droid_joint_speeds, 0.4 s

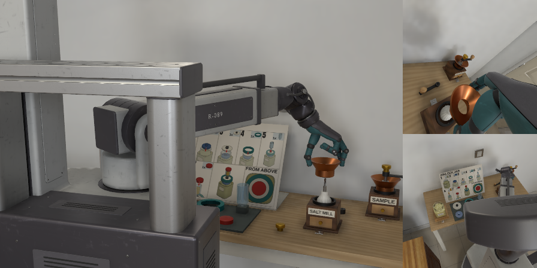R joints 34 92 57 -23 -62 40, 549 -397 205, -1 0 -100, 37 -93 0, 83, tips 15 0 122, 24 100 120, 6 96 123, -8 29 64, -17 31 57. Torso joints 687. Base. Camera -942 -459 594, 94 28 -21, 29 -96 0

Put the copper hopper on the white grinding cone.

[0.00, -0.07, 0.006, -0.01, 0.09, 0.04, 0.27, 0.000, 0.000, 0.000, 0.000, 0.000, 0.000, 0.000, 0.000, 0.000, 0.000, 0.000, 0.000, 0.000, 0.000, 0.000, 0.000, 0.000, 0.000, 0.000]
